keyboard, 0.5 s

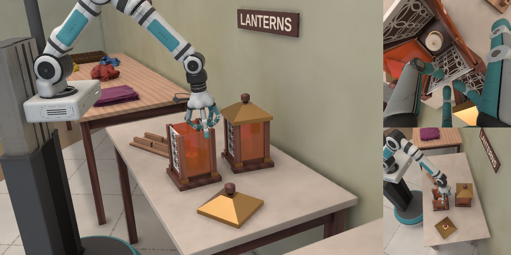R 15 527 1373, 9 100 3, 93 -10 34, 27, tips 0 -22 133, 110 -36 132, 12 17 133, -13 17 133, -110 -36 132. Base. Camera 730, -3 36 93, 100 7 0

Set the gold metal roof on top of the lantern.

> d19 r39 s68 k1 e2 z36 thumb 0 -14 8 index 1 0 -1 middle 8 11 8 ring -8 12 8 little -1 1 0
